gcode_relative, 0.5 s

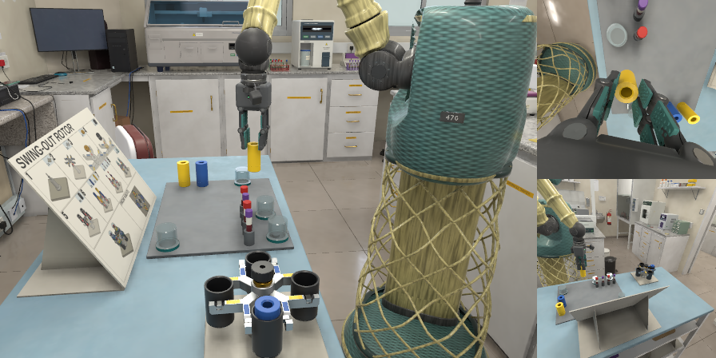R 497 -455 185, -1 -1 -100, 24 -97 0, 31. Camera 1387 5 475, -84 -40 -37, -43 90 1

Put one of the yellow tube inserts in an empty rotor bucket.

G91 G1 X91.2 Y67.5 Z23.8 A0.0 B0.0 C0.0 S21.8
